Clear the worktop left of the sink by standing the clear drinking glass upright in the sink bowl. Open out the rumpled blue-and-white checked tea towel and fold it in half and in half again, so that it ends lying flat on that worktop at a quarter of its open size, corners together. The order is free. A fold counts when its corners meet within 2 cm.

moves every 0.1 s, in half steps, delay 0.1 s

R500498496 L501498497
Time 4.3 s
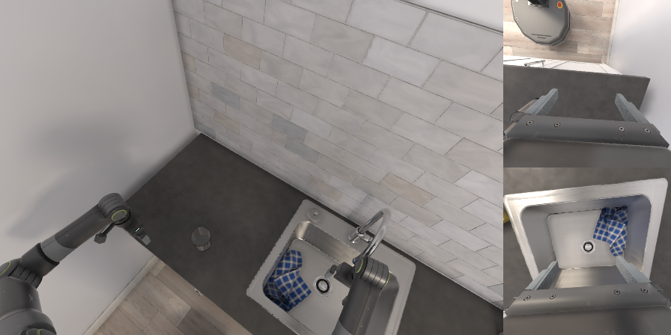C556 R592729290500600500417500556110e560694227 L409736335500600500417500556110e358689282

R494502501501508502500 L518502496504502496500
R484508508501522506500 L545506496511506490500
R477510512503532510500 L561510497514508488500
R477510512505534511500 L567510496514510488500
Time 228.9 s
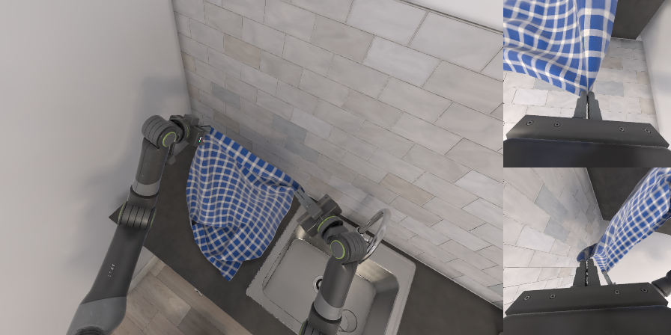C556 R547667346461532586429549449002e558704251 L475657397544561566417500556003e426684329

R507410510524510495500 L505404506517500489500
R507412510526510494500 L504404507517500489500
R509420509523512493500 L505414506515500490500
R508426507520514490500 L504424504515500490500
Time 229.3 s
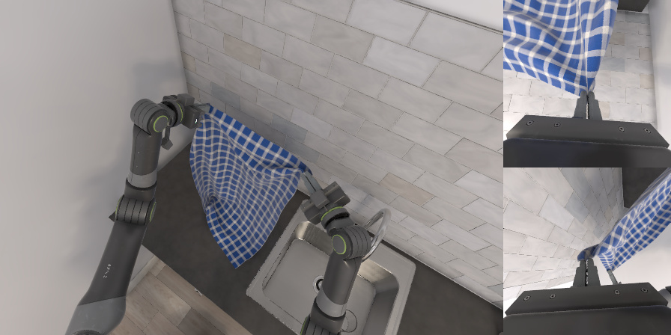C556 R548647350468517593428560465002e558695253 L475636400549549572417500556003e429672329

R505428506519514488500 L504428504515500490500
R503430505518516487500 L503428505513500491500
R504432504518516487500 L502430504513500491500
R504430504518516487500 L504430503515500490500
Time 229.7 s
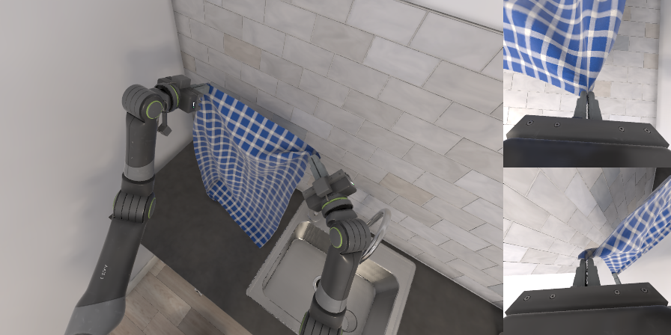C556 R550631352480505598431570482002e556687255 L476620403552538577417500556003e431662327

R507430505518516487500 L504430504515498490500
R506430504518516487500 L504430504515498490500
R506432504518516487500 L506430504515500490500
R504436504516516488500 L505436502513500491500
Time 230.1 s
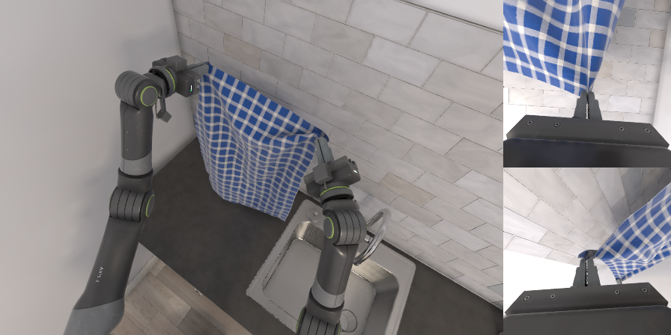C556 R551616355491494599438578500002e553679257 L477604405554525581417500556003e434653324

R502460499512510492500 L502460499508500494500
R500486496
hold
hold
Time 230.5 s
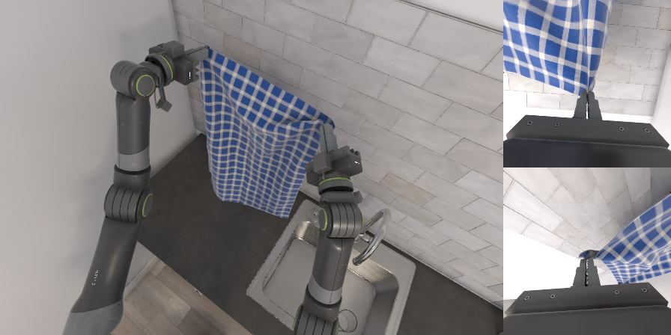C556 R551607356498486599443581511002e550674258 L477596406555518582417500556003e435646321

hold
hold
R500498491 L499496489
R500498491
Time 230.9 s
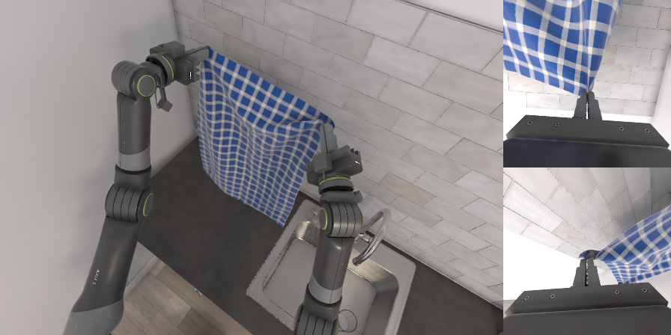C556 R552607356498486599443581511002e550674258 L478596406555518582417500556003e435646321

hold
hold
R502498495
L501498493
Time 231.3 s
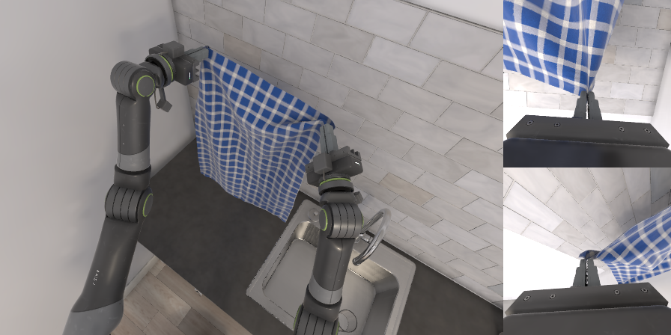C556 R552607355498486599443581511002e550674258 L477596406555518582417500556003e435647321

hold
hold
hold
hold
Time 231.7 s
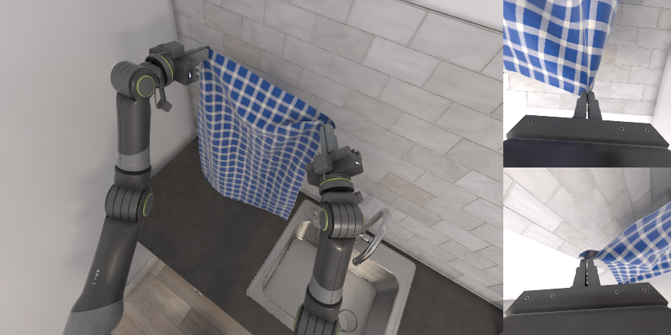C556 R552607355498486599443581511002e550674258 L478596405555518582417500556003e435647321

hold
hold
hold
hold
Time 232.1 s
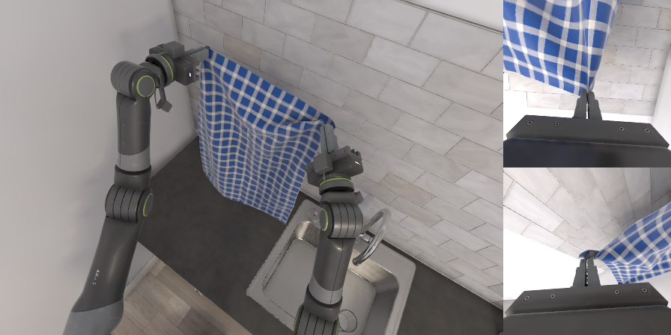C556 R552607355498486599443581511002e550674258 L478596405555518582417500556003e435647321

hold
hold
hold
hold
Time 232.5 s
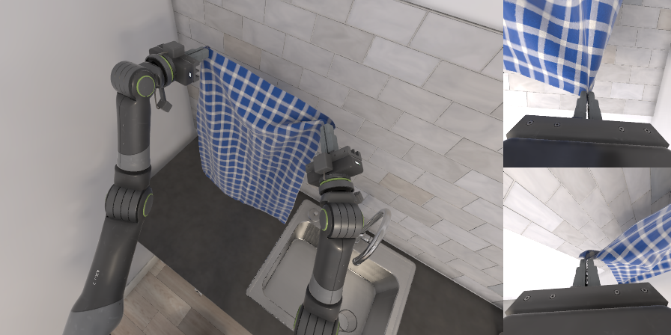C556 R552607355498486599443581511002e550674258 L478596405555518582417500556003e435647321

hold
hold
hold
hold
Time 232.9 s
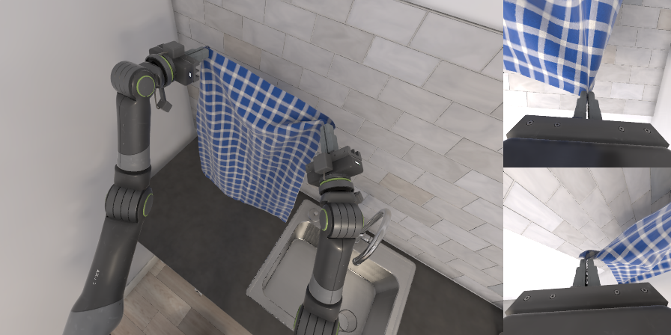C556 R552607355498486599443581511002e550674258 L478596405555518582417500556003e435647321

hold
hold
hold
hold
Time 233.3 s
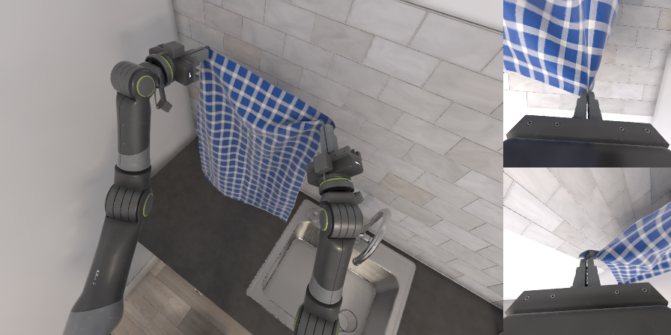C556 R552607355498486599443581511002e550674258 L478596405555518582417500556003e435647321

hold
R497526490493496504500 L497526490497500504500
R496554487487494506500 L495554485492500506500
R491562482486492507500 L491562482488500508500
R483558475485488510500 L485556474488500508500
